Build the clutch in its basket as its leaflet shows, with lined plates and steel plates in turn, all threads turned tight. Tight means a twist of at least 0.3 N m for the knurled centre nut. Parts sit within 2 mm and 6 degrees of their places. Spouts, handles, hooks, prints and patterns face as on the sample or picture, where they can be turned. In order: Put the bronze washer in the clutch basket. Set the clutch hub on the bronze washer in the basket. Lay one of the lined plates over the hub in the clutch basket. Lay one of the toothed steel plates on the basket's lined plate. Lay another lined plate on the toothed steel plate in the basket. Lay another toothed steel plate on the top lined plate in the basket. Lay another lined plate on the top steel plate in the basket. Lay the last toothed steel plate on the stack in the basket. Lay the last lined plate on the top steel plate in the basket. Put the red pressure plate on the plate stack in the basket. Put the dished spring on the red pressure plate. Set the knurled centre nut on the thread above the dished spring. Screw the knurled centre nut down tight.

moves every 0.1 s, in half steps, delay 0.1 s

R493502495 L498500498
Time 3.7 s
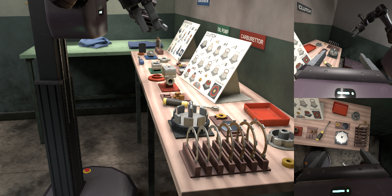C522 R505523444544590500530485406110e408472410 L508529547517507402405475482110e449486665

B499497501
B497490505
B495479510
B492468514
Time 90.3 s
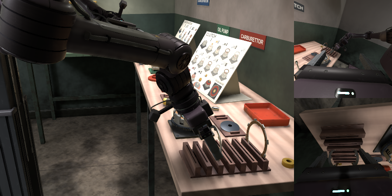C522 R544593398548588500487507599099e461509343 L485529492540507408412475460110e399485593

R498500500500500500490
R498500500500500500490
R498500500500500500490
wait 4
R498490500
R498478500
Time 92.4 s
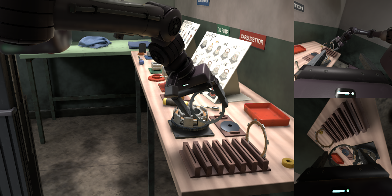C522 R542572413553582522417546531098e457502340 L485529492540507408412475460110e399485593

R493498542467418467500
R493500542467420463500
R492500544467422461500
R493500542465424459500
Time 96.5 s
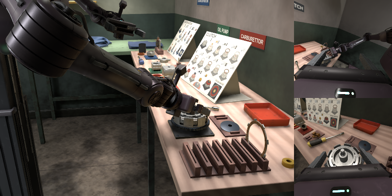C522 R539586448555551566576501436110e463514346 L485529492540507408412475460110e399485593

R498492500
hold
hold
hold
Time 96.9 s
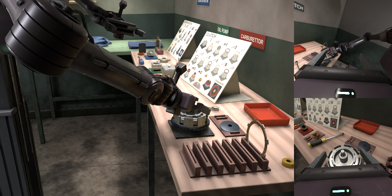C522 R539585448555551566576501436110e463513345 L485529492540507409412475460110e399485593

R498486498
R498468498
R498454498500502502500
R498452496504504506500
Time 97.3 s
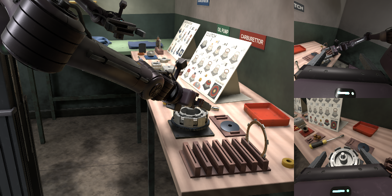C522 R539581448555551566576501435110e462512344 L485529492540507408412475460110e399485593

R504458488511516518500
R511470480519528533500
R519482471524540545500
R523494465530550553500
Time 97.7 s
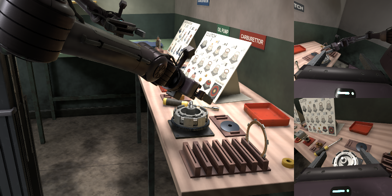C522 R541572445556554563563521425110e460508342 L485529492540507408412475460110e399485593

R525498463534558557500
R523498463534560555500e520494509
R523498463534562553500
R523500461534562551500
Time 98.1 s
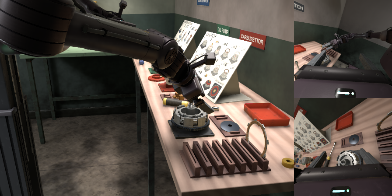C522 R547572437556563553511558419110e460506342 L485529492540507409412475460110e399485593

R523500463534564549500
R525498463534566547500
R523498463535568543500
R523500461535570541500
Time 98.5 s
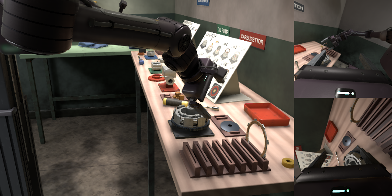C522 R553571429555571543452570447110e462505343 L485529492540507409412475460110e399485593

R523502463533572539500
R523502463533572537500
R523500463533574535500
R523502461533576533500
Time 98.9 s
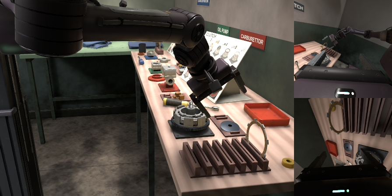C522 R559571420554578532418557501110e465507345 L485529492540507409412475460110e399485593

R523502461531576531500e533508523
R521502463531578527500
R523502463531580525500
R521504463529580523500
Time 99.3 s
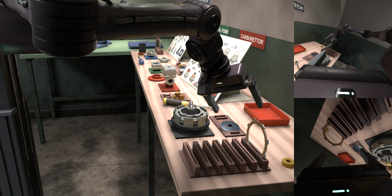C522 R564572412551583521426531560110e469508348 L485529492540507409412475460110e399484593

R521504463527578519500
R519508465527576517500
R515510471524566513500
R511508478516548509500
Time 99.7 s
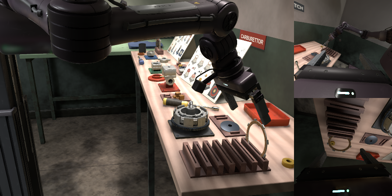C522 R569573404548587510470506595110e474511352 L485529492540507409412475460110e399484593

R504504488508526504500
hold
R496500500500502500500
hold
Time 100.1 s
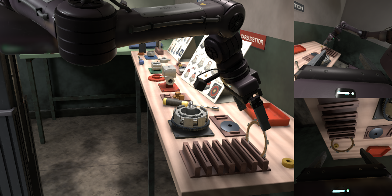C522 R571574402546588507487500599110e475512354 L485529492540507409412475460110e399484593

hold
R498512498
R498526498e512506512
R496542498
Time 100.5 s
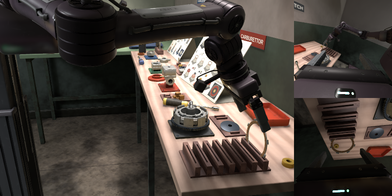C522 R571576402546588506487500599110e476512354 L485529492540507409412475460110e399484593

R498548498500500498500
R498550498
R502542498
R504534500
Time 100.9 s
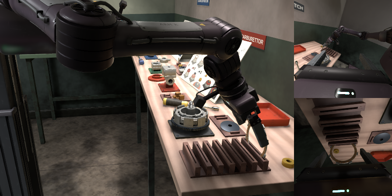C522 R571586401547588506487500599110e475515354 L485529492540507409412475460110e399484593

R504526500
R504518502
R502510500500500500460
R500502500500498498460
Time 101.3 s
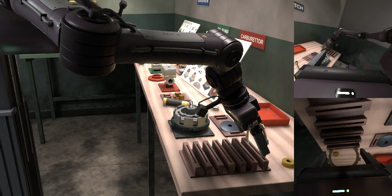C522 R573591402547588506487500599110e476517356 L485529492540507409412475460110e399484593

R498498500500500498460
hold
R498498500500500500460
R498498500500500500490
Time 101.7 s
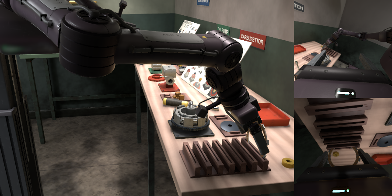C522 R573591402547588506487500599099e476517356 L485529492540507409412475460110e399484593

R496498500500500500490
R496500500500500500490
hold
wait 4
R496490500
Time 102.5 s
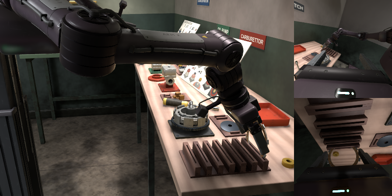C522 R573591402547588506486500599099e476517356 L485529492540507409412475460110e399484593

R496480500
R496462500
R496446500
R494436502498494498500
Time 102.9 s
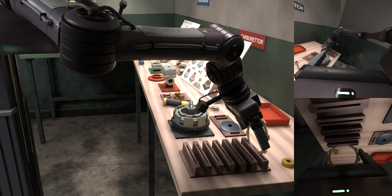C522 R573585402547588506486500599099e476515355 L485529492540507409412475460110e399484593

R492434508494484496500
R485450518484466493500e510480502
R479468525476448487500e502482496
R473482535471434483500
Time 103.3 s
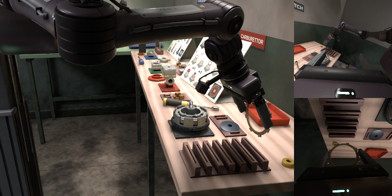C522 R572574404549587508473507596099e475511354 L485529492540507408412475460110e399484593

R469492539467426481500
R467494539465424477500
R467498539463426475500
R467498539461428473500
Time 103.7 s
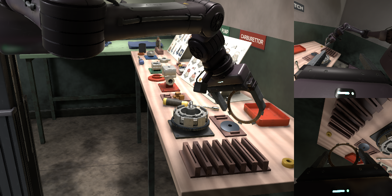C522 R566571412555582515431535564099e471508349 L485529492540507408412475460110e399484593

R467498541459428473500
R469500541457428470500
R469502539455430468500
R467500539455432466500e500496500
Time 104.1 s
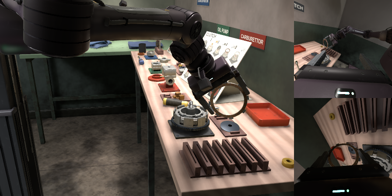C522 R559570421562576523422562506099e467507346 L485529492540507408412475460110e399485593

R467500539453434464500
R467502539451434462500
R467504539451436462500
R469504539449438460500
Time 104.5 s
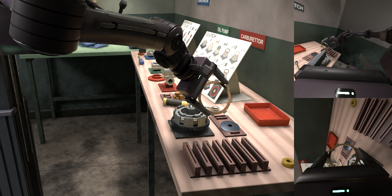C522 R552571430567568530452570447099e464506344 L485529492540507408412475460110e399485593

R467504539449440460500
R467506541447442458500
R467506539447444456500
R469508537448446454500
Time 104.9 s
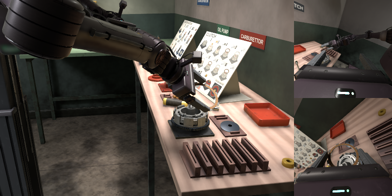C522 R546571439571560537504549413099e463507344 L485529492540507408412475460110e399485593

R471512535451452456500e520514515
R475520527461464465500
R483526519473474475500
R490532508484486487500
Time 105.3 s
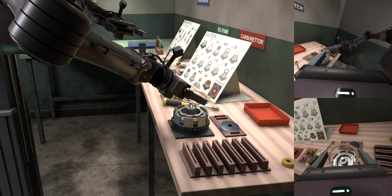C522 R540574446575551542545509411099e465510346 L485529492540507408412475460110e399485593

R494528502
R496516500
R496506500500500498500
hold
